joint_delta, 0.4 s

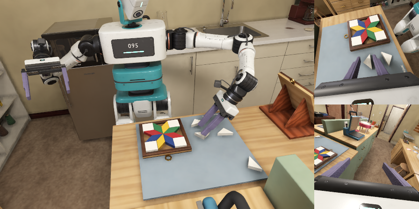R joints -7 56 45 141 -101 75 4, 433 -322 269, 84 31 -44, 40 -91 11, 128. L joints 91 67 -99 88 -55 71 -76, 475 284 65, 1 -57 -82, -100 -2 0, 48. Torso joints 356. Base. Camera 1144 90 669, -82 1 -57, 5 100 -6

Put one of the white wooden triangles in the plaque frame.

R500500501500500500500500 L479495497493498481486500 B500500500
